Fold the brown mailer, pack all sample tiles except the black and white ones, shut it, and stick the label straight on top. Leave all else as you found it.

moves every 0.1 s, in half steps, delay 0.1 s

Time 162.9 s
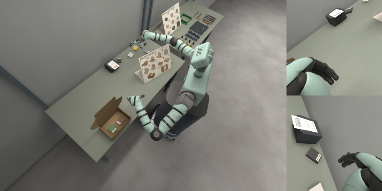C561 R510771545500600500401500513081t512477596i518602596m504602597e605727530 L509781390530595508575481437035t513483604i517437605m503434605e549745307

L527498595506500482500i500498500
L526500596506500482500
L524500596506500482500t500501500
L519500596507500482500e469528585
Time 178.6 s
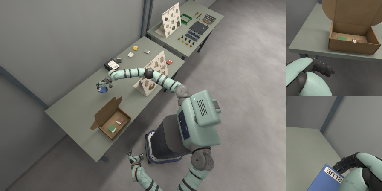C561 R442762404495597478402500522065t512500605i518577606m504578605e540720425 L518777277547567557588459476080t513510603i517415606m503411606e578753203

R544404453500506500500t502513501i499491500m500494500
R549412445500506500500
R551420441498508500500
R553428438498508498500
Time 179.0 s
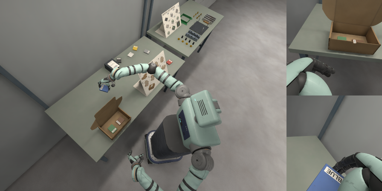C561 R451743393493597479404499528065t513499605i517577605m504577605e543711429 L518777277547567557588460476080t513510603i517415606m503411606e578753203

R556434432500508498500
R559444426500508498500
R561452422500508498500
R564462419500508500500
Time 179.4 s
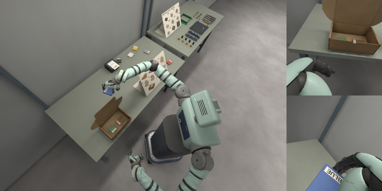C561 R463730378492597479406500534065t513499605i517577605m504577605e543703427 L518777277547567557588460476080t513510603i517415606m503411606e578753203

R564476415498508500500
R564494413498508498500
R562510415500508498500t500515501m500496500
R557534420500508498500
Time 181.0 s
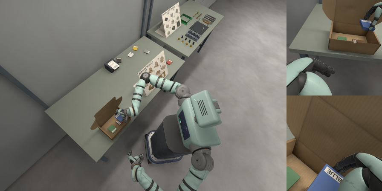C561 R481787349486597482421500561066t512500605i517577606m504578606e532728410 L518777276547567557588460476080t513510603i517415606m503411606e578753203

R500584504e504546484
R502570502e504542484
R502556502t502514500i500491500
R502540502
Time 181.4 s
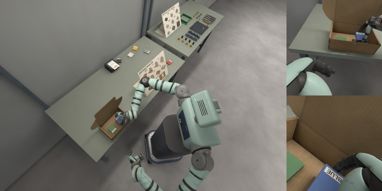C561 R480806350486597482422500562066t511500605i517577606m504578606e533737407 L518777276547567557588460476080t513510603i517415606m503411606e578753203

R502522500
R502508500
hold
hold
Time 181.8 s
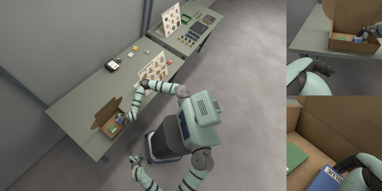C561 R480811350486597482422500562065t512500605i518577605m504578606e533740407 L518777276547567557588460476080t513510603i517415606m503411606e578753203

hold
hold
Rt500507501i500496501m500497500
R502492502t499500500i500500501m500500501
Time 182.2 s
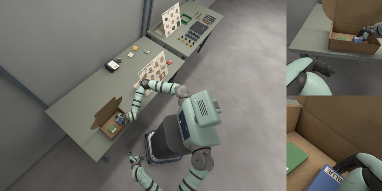C561 R480811350486597482422500562066t512500605i518577606m504578606e533740407 L518777276547567557588460476080t513510603i517415606m503411606e578753203

R502480500t500499500i500501500m500501500
R502466500t500499500i500501500m500502500
R502442500t500498500i500502499m500502499
R502420500t500496500i500505500m500505500e493454511
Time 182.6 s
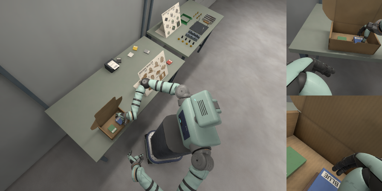C561 R480803350486597482422500562070t512498604i518579606m504580606e533736408 L518777276547567557588460476080t513510603i517415606m503411606e578753203

R506408499t501491499i500508499m500510500e491444511
R513402493502498498500t501487496i500514496m500514497
R521402488t501490496
R526402485502496498500t500494497
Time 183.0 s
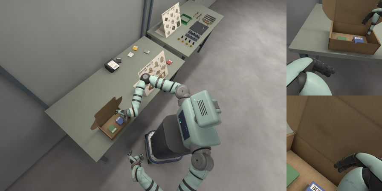C561 R483783349486597483421500562081t513485601i518592603m504593604e531723411 L518777276547567557588460476080t513510603i517415606m503411606e578753203

R526400487502494498500
R523398491502496498500
R518396498504496498500
R511396507504494498500
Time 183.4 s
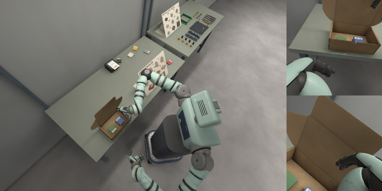C561 R487761347487598484419499559081t513483600i518595602m504595603e532710412 L518777276547567557588460476080t513510603i517415606m503411606e578753203

R504398519502494496500t500501500
R496402532502494496500
R485412547502494498500
R475422560502494498500
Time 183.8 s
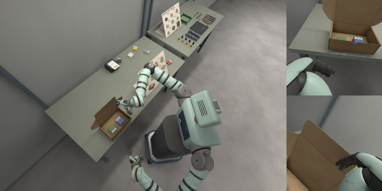C561 R486740354489598485416499555081t513484600i518595602m504595603e537699418 L518777276547567557588460476080t513510603i517415606m503411606e578753203

R469440573504494498500
R464456582504494500500
R462474588504494500500
R461490592504494498500
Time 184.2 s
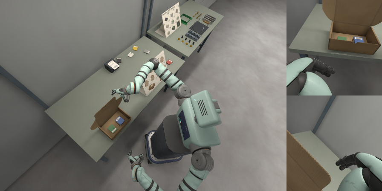C561 R478730372491599487413499550081t513484600i518595602m504595603e544698427 L518777276547567557588460476080t513510603i517415606m503411606e578753203

R461504592504492498500
R461512590504492500500
R463520590504492500500
R466528589504492498500
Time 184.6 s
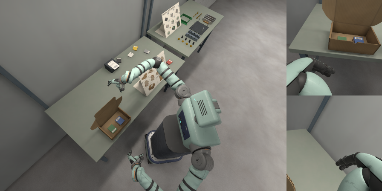C561 R469733392494599489410499545081t513484600i518595602m504595603e550702434 L518777277547567557588460476080t513510603i517415606m503411606e578753203

R468534587504492498500
R470540585504492500500
R472544583504492500500
R475548582506492499500
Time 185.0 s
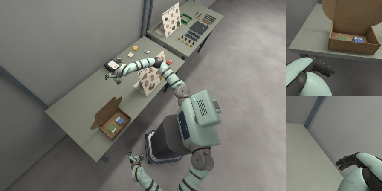C561 R461742412496600491408499539081t513484600i518595602m504595603e553707437 L518777277547567557588460476080t513510603i517415606m503411606e578753203

R475550580506492499500
R477554578504490500500
R479556576504490500500
R479558574506490499500
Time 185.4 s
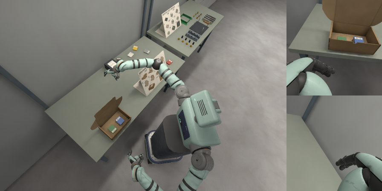C561 R456754430498600494405499532081t513484600i518595602m504595603e553713437 L518777277547567557588460476080t513510603i517415606m503411606e578753203

R482562572506490499500
R482564570506490499500
R484566569506490499500
R487562563506490499500
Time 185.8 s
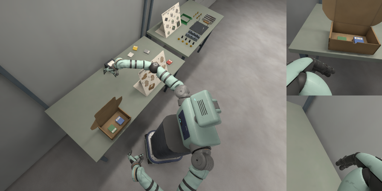C561 R451769447500600498403500524081t513484600i518595602m504595603e547722433 L518777277547568557588460476080t513510603i517415606m503411606e578753203

R494540536
hold
R502498496
hold
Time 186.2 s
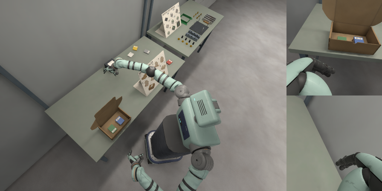C561 R450775452500600500402500521081t513484600i518595602m504595603e544725429 L518777277547567557588460476080t513510603i517415606m503411606e578753203

hold
hold
hold
R503494494
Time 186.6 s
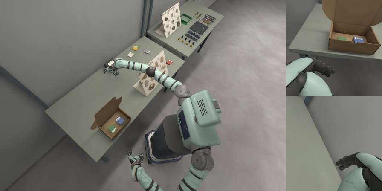C561 R450775452500600500402500521081t513484600i518595602m504595603e544725428 L518777277547567557588460476080t513510603i517415606m503411606e578753203

hold
hold
R504496496
hold
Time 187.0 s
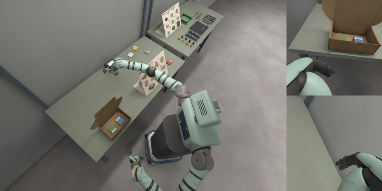C561 R450774452500600500402500521081t513484600i518595602m504595603e544725429 L518777277547567557588460476080t513510603i517415606m503411606e578753203

hold
B499499500
B497495500
B494488500
B490482500
